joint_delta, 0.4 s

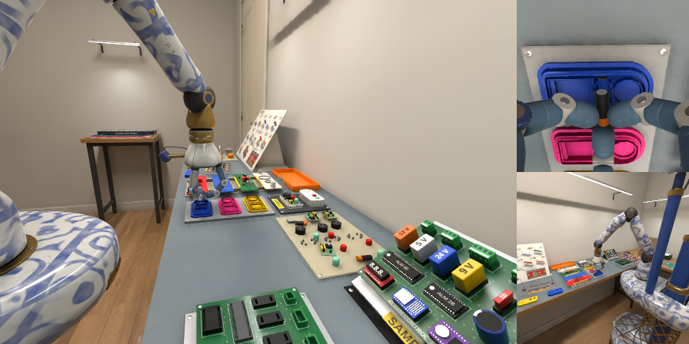R joints -44 25 -7 116 5 38 -26, 382 249 37, 1 0 -100, 50 87 0, 8, tips 0 -12 132, 11 6 132, -9 6 133. Torso joints 520. Base. Camera 378 -347 265, 23 94 -26, 97 -24 2

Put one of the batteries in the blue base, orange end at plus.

R507523504503505474498492t500502499i497496497m501500500 B500500500
